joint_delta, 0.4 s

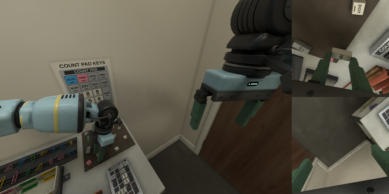R joints 143 44 -70 115 -59 113 -100, 385 -196 305, 0 0 -100, 0 100 0, 110. L joints 134 25 -113 94 -75 94 13, 488 176 51, -23 29 -93, -78 -62 0, 34. Torso joints 344. Base. Camera 226 -8 471, 87 -8 -49, -9 -100 0

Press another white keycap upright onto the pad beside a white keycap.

L537453523678429495343497 B500500500
